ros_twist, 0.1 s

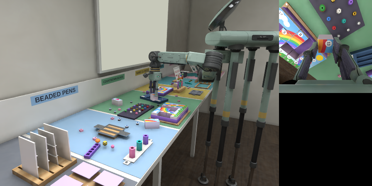R 598 140 125, 0 0 -100, 49 -87 0, 38. Base. Camera 614 1395 460, 7 -96 -26, -100 -7 1

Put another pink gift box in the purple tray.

twist: {linear: {x: -0.078, y: 0.061, z: -0.001}, angular: {x: 0.00, y: -0.01, z: 0.69}}
gripper: {position: 0.036}
cmd_vel: {linear: {x: 0.000, y: 0.000}, angular: {z: 0.00}}
